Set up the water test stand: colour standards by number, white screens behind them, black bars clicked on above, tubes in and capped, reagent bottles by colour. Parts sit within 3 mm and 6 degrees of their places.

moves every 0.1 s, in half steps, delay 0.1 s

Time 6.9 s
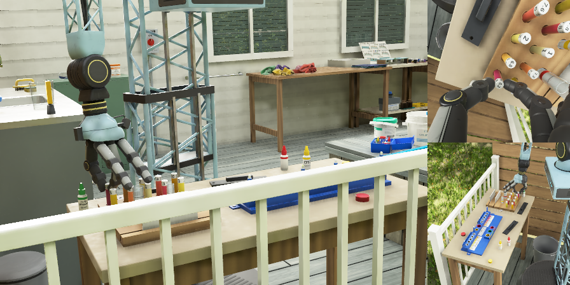C512 R429588552508599493574490434013t500482676i530625657m500518678r470624657e425406579

R504430500t500504498i500495504m500491497r500495504
R513426501t500508496i500493506m500486494r500493506
R534432498i500493506m500486494r500493506
R559442497t500510496i500492506m500486494r500492506
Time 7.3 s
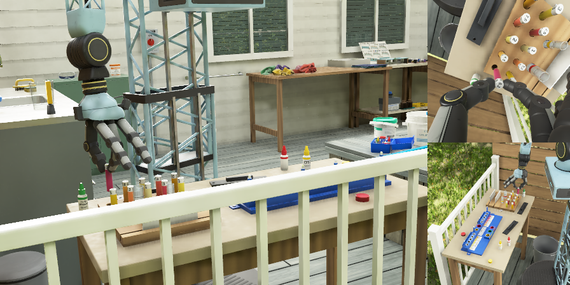C512 R430574552507599493574490434010t500482675i530620661m500516678r470620661e428393581

R590454495i500492506r500492506
R614462495i500492506r500492506
R626474494t500509497i500492505r500492505
R630480496i500492505r500492505
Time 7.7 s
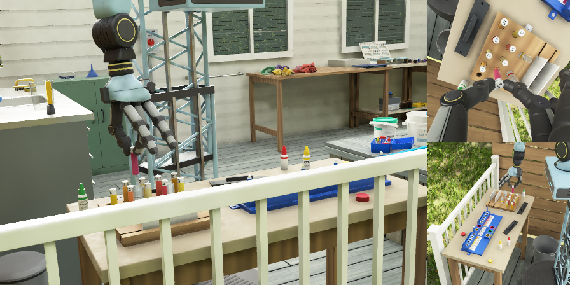C512 R450564551508599493574490434010t500483675i530611668m500516677r470611668e441383579

R631484494i500492505r500492505
R631484494i500492505r500492504
R629486493i500493504
R628484495
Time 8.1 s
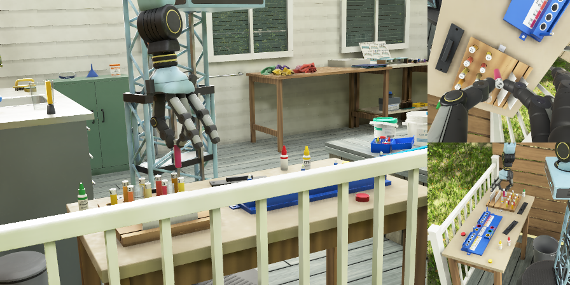C512 R477561550508599493574490434010t500483676i530601674m500516677r470601674e463379575

R628486495r500496502
R628488495
R625498496
R615508497
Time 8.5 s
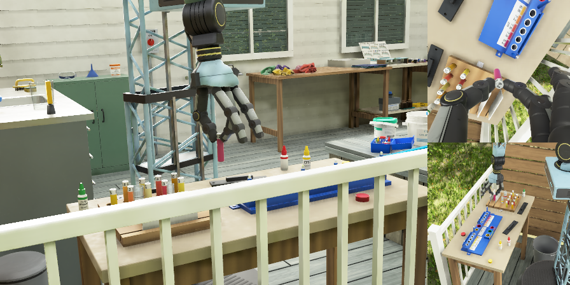C512 R504558549508599493574490433010t500483676i530598675m500516677r470596676e487376574

R589524497
R559538497
R529558499498500499500
R513572499
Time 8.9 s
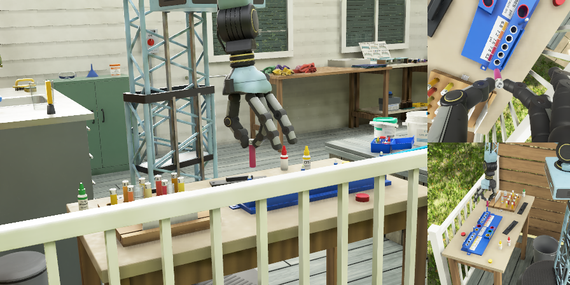C512 R521564548507600494574490434010t500483676i530598675m500516677r470596676e505381573

R503570499
R500556500
R499532502
R499512502
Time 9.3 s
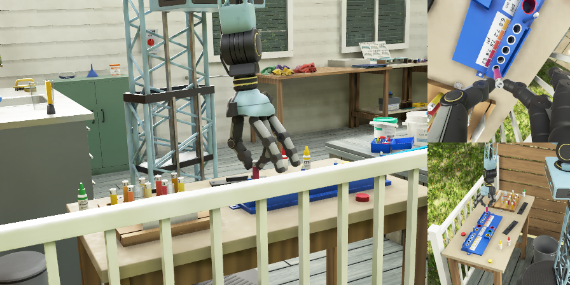C512 R521578548508599493574490434010t500483676i530598675m500516677r470596676e504394568

hold
hold
R501504498
R501510498502500501500
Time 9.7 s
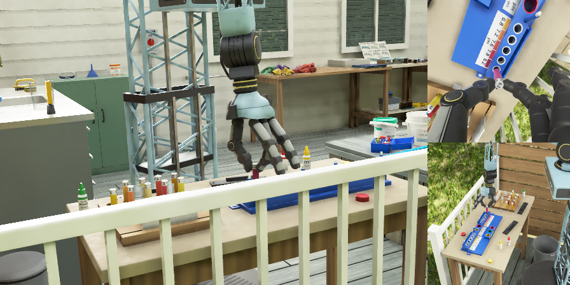C512 R521578548508599493574489434010t500483676i530598675m500516677r470596676e503395567

R501518498
R503524499
R500526500
R499526502
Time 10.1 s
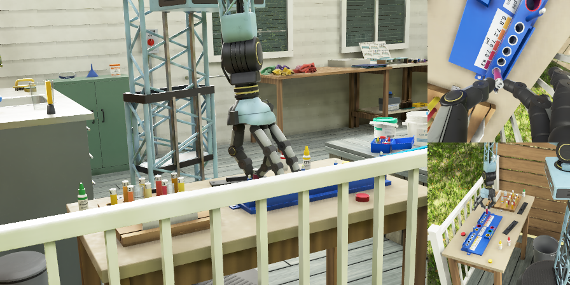C512 R522583548507600494574490434010t500483676i530598675m500516677r470596676e505399566

R499516502
R500506500
hold
hold
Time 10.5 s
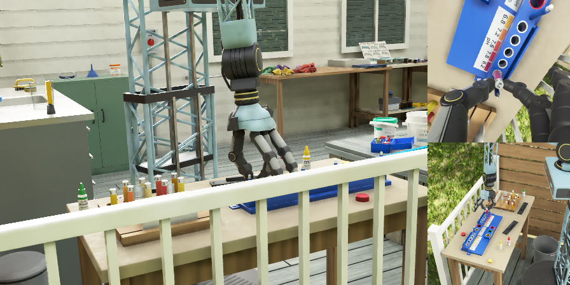C512 R522585548507600494574490434010t500483676i530598675m500516677r470596676e504402565

R500502500t500505498m500493497
R500506500t500501500m500499500
R500506500t500499500m500501500
R500504500
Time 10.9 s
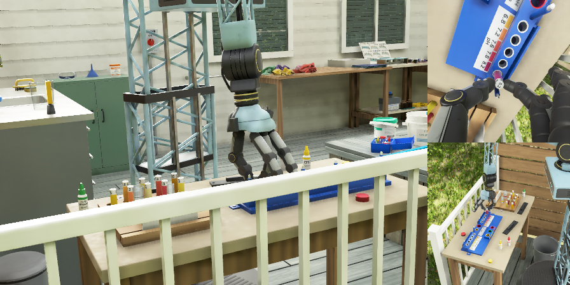C512 R521586548507600494574490434012t500482676i530598675m500517678r470596676e504403565

Rt500499500m500500499
R500496500t500498500m500501500
R500476500t500494500i500502499m500505500r500502499
R497458501t500493500i500514492m500506500r500515492
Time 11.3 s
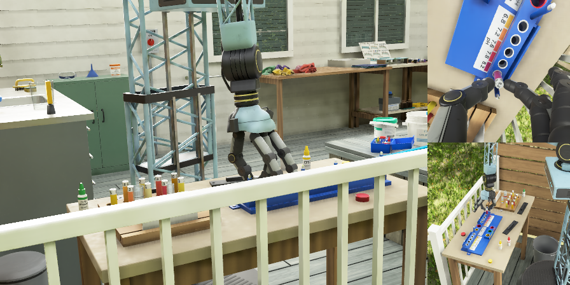C512 R521586548507600494574490434015t500480676i530598675m500518678r470596676e504403565

R486446500t500495500i500520487m500504500r500520488
R469446504500498500500i500519487r500520487
R437456506502496501500i500512491r500514490
R408472511502494501500i500508493r500510492
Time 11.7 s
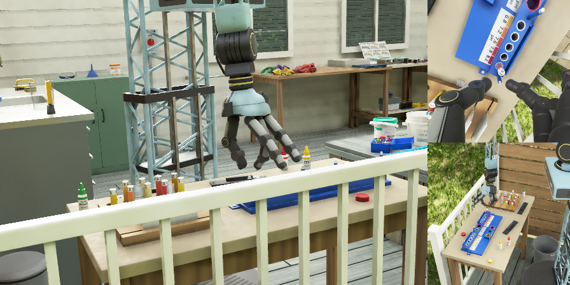C512 R517575549507599493575490434025t500475676i530618663m500523678r470616664e502393568

R382488511502494501500i500505496r500506495
R369500513502494501500r500504497
R362508513502494501500i500502498
R366514515502492501500
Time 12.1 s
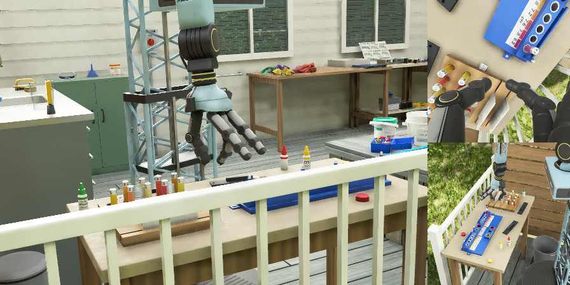C512 R493573551507600495578491438025t500475676i530624657m500523678r470625657e482390568

R374520513502494501500r500501499
R388528513502496501500
R421536510501498503500
R455544505501498503500
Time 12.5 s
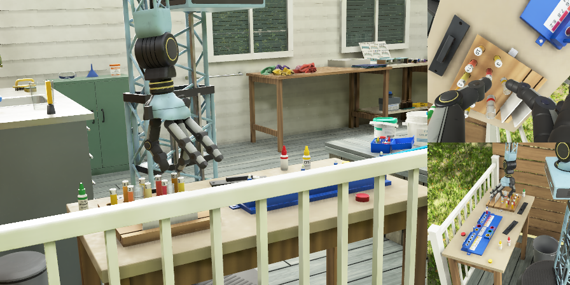C512 R468578554507600496580492441025t500475676i530624657m500523678r470623659e459393569

R483548501
R497544501
R503528499
hold
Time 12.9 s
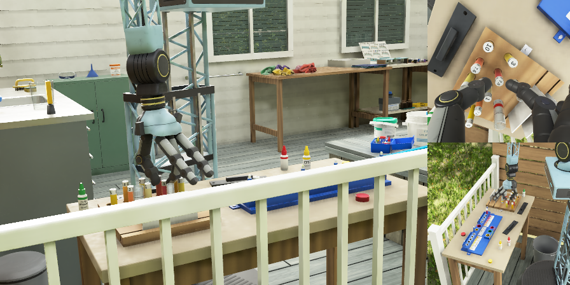C512 R464587554506600496581493441025t500475676i530624657m500523678r470623658e454402568

hold
R500498500
Rt500502500m500499500
R500500500t500505500m500496500
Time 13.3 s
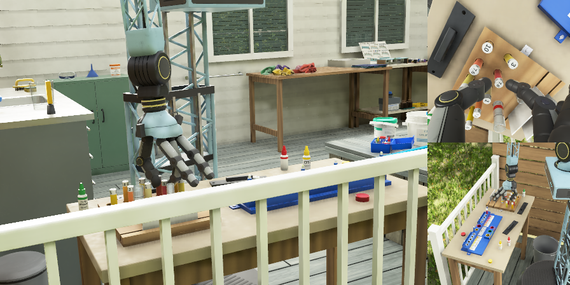C512 R464588554505600496581493441025t500475676i530624657m500523678r470623658e455404567

R502502501t500505500
Rt500505500m500496500
Rt500505500m500496500
Rt500505500m500496500
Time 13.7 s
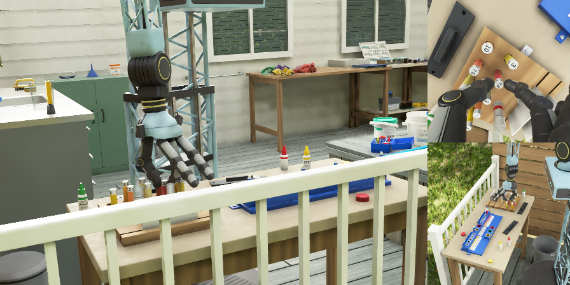C512 R464588554505600496581493441016t500480676i530624657m500519678r470623658e455404567

R500494500t500505500m500496500
R500472500t500502499m500497499r500501499
R500448500t500505498i500496504m500492497r500499501
R503436502t500508496i500493506m500486494r500495504
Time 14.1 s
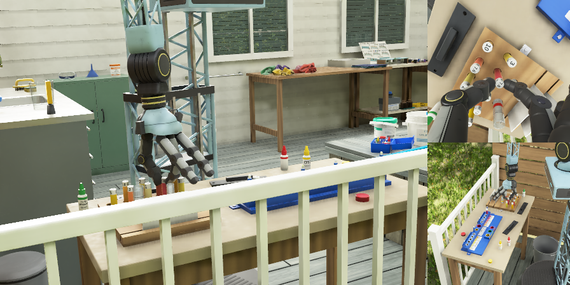C512 R464584554505600496581493441012t500482676i530624657m500518678r470623659e455402568

R506438501t500509496i500493506m500486494r500491507
R516446501t500510496i500492506m500485494r500491507
R527456498i500492506r500492506
R546462498i500492506r500492505
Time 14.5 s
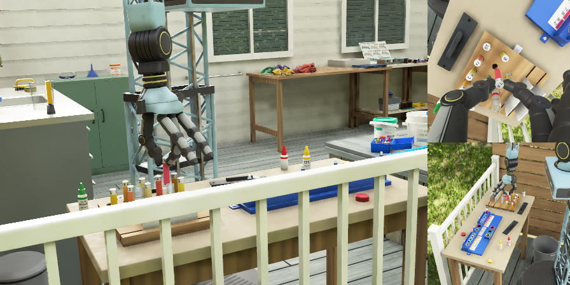C512 R466572554506600496581493441010t500483675i530616664m500516677r470614666e457390571

R563466497i500492505r500492505
R589470497i500492505r500493504
R609476495i500492505r500492504
R626480494i500492505r500493504
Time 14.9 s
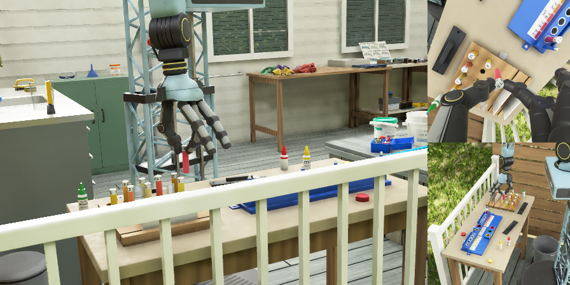C512 R481566553506600496581493441010t500483675i530606671m500516677r470605671e469383572

R634484494i500494503r500494503
R634490494r500494503
R626496494
R606504496i500497501
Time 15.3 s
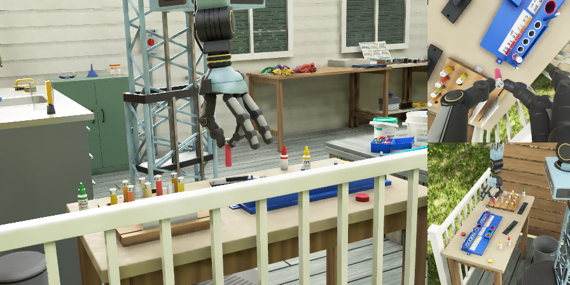C512 R508563552505600496581493441010t500483675i530599675m500516677r470597675e495380572

R585512496
R560520498i500496501r500499500
R543528496
R525536497
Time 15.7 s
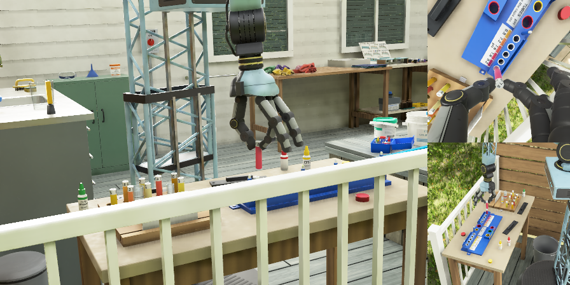C512 R525566551505600496581494441010t500483675i530595676m500516677r470595676e512382574

R514542500
R506548501
R502550501
R500534500
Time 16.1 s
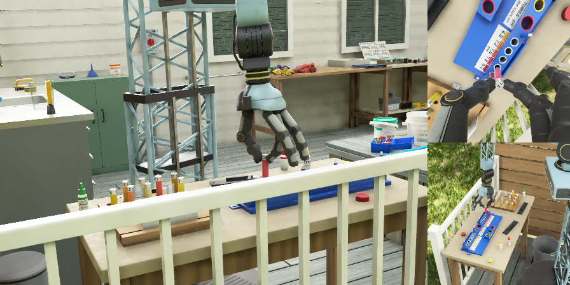C512 R528575551505600496581493441010t500483675i530594676m500516677r470595676e516391571

hold
hold
hold
R501506498
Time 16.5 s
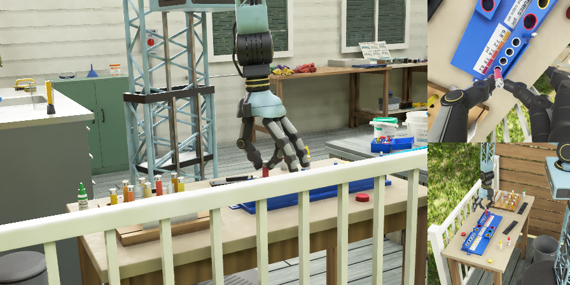C512 R528578551506600496581493441010t500483675i530594676m500516677r470595676e515395570

R502512497
R501520498
R500524500
R500526500
